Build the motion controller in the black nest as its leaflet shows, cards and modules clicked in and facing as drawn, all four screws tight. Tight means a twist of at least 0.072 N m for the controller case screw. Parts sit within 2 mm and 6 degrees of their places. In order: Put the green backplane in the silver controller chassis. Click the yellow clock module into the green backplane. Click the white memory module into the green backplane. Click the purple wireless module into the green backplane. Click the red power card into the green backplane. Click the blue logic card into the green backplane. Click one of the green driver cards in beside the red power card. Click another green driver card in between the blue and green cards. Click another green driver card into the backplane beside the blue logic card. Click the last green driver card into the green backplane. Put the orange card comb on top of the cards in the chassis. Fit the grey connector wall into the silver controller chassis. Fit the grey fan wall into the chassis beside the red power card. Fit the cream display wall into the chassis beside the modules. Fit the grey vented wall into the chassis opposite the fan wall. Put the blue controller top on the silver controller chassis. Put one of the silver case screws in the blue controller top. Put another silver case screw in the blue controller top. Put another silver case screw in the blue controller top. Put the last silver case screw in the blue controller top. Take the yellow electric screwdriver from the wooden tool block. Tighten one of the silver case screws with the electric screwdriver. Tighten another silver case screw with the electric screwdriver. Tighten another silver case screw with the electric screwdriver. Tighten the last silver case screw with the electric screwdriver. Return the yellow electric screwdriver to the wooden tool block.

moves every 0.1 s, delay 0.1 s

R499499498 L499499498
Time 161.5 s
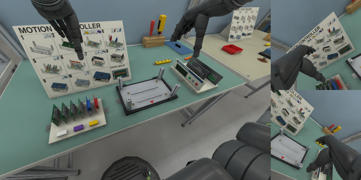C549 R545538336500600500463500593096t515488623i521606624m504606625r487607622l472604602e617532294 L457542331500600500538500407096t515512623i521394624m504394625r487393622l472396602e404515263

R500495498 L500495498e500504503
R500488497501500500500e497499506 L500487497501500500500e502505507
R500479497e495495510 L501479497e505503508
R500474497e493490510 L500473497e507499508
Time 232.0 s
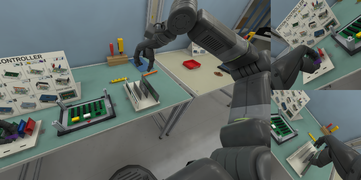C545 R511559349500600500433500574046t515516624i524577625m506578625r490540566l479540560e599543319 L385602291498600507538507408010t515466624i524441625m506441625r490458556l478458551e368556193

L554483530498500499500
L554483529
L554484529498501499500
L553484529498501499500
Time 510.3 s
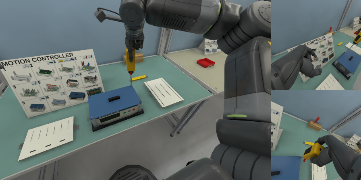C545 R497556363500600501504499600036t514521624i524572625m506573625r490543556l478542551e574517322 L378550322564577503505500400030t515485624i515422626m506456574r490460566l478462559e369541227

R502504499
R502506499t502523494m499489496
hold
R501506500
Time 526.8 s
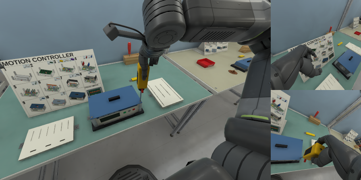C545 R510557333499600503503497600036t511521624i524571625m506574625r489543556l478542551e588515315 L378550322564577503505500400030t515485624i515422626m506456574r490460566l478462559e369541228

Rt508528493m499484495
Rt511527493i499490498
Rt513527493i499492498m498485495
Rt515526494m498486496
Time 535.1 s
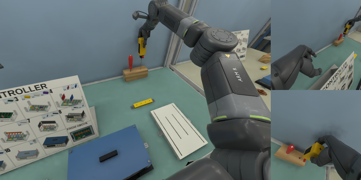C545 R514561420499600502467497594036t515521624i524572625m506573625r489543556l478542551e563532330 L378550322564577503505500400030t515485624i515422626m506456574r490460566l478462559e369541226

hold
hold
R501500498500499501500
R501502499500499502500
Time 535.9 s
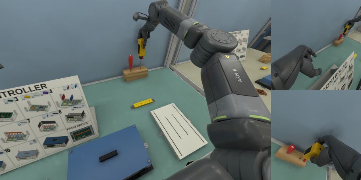C545 R514563420497600502466497594036t515521624i524572625m506573625r489543556l478542551e564533331 L378550322564577503505500400030t515485624i515422626m506456574r490460566l478462559e369541226

R501503499
R501503499
hold
hold
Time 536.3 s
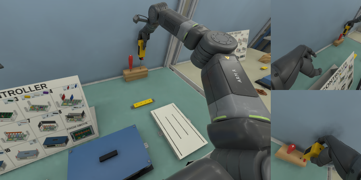C545 R514565420497600502466497594036t515521624i524572625m506573625r489543556l478542551e564534331 L378550322564577503505500400030t515485624i515422626m506456574r490460566l478462559e369541226

hold
R501506498
R501514499
R501522499
R501523499
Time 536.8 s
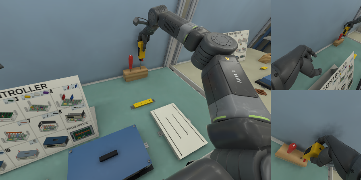C545 R514569420497600502466497594036t515521624i524572625m506573625r489543556l478542551e566536331 L378550322564577503505500400030t515485624i515422626m506456574r490460566l478462559e369541227

R501520498t501524493m500487495
R501514498
R501509499e500503501
R501507499e499502501
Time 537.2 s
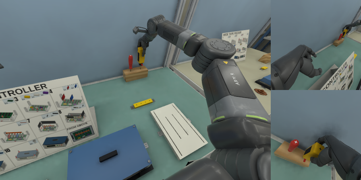C545 R514577420497600502466497594036t515521624i524572625m506573625r489543556l478542551e568540331 L378550322564577503505500400030t515485624i515422626m506456574r490460566l478462559e369541226

Rt501526493i499488497e498501501
hold
hold
hold
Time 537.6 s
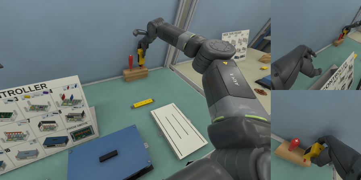C545 R514579420497600502466497594036t515521624i524572625m506573625r489543556l478542551e568540331 L378550322564577503505500400030t515485624i515422626m506456574r490460566l478462559e369541227

hold
R501499498t501513497i499494499m500493498
Rt501500500i500500501m500499500
R501499499t500499500i500501500m500501500
Rt500499500i500502500m500502500
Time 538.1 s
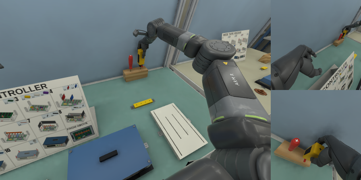C545 R514579420497600503466497594039t515519624i524573626m506574625r489543556l478542551e569540332 L378550322564577503505500400030t515485624i515422626m506456574r490460566l478462559e369541227

Rt500499500m500502500
Rt500498500i500503500m500503500
Rt500492500i500508500m500508500r500498504l501498502
Ri500508500m500507500r500499503l501498503
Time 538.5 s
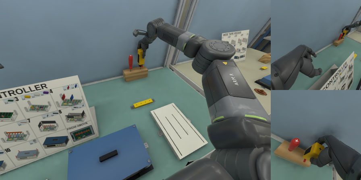C545 R514579420497600502466497594044t515517624i524576626m506577625r489543556l478542551e568540332 L378550322564577503505500400030t515485624i515422626m506456574r490460566l478462559e369541227

Rm500504500r500498507l501498506
hold
Rr500500504l500499503
Rr500500502l500500502
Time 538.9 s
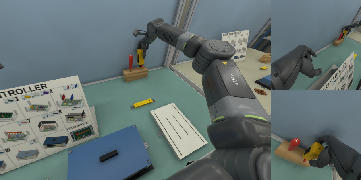C545 R514579420497600502466497594057t515511624i524582626m506583625r490541563l479539557e568540332 L378550322564577503505500400030t515485624i515422626m506456574r490460566l478462559e369541227

R501495499r500500502l500500502
R501487499
R501478499t500501500
R501470499r500499501
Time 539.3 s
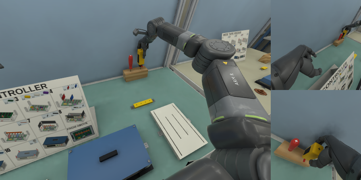C545 R514576420497600502466497594057t515510624i524583626m506583625r490541565l478539559e567538331 L378550322564577503505500400030t515485624i515422626m506456574r490460566l478462559e369541227

R501466499
R500465498
R500467493e493484498
R500471484e506483494
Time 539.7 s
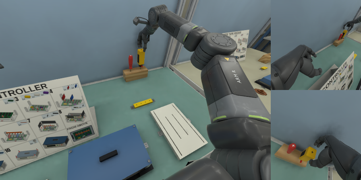C545 R514563420497600502466497594057t515511624i524583626m506583625r490540566l478539559e564533331 L378550322564577503505500400030t515485624i515422626m506456574r490460566l478462559e369541227

R500477473
R500484464
R500488461
R499489460
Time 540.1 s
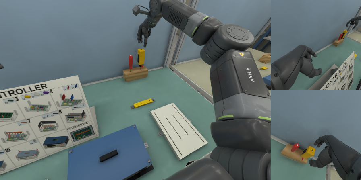C545 R513555408497600503466496594057t515511624i524583626m506583625r490540566l478539559e575528327 L378550322564577503505500400030t515485624i515422626m506456574r490460566l478462559e369541227

R499491466
R499493474
R500495485e506495496
R500498493
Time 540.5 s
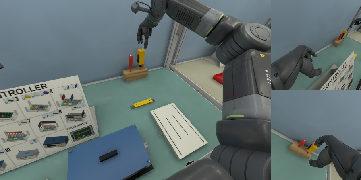C545 R512551396497600503466496594057t515511624i524583626m506583625r490540566l478539559e581526324 L378550322564577503505500400030t515485624i515422626m506456574r490460566l478462559e369541227

hold
hold
hold
hold
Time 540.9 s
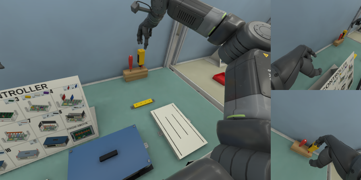C545 R512552395497600502466497594057t515511624i524583626m506583625r490540566l478539559e581526324 L378551322564577503505500400030t515485624i515422626m506456574r490460566l478462559e369541227

hold
hold
hold
hold
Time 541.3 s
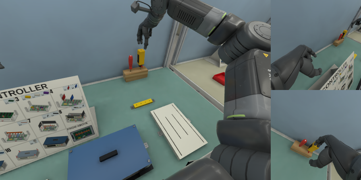C545 R512552395497600502466497594057t515511624i524583626m506583625r490540566l478539559e581526324 L378550322564577503505500400030t515485624i515422626m506456574r490460566l478462559e369541227

hold
hold
hold
hold
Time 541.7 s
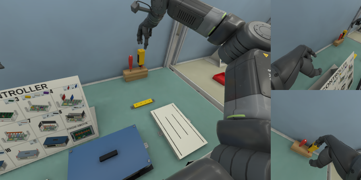C545 R512552395497600502466497594057t515511624i524583626m506583625r490540566l478539559e581526324 L378550322564577503505500400030t515485624i515422626m506456574r490460566l478462559e369541227

done
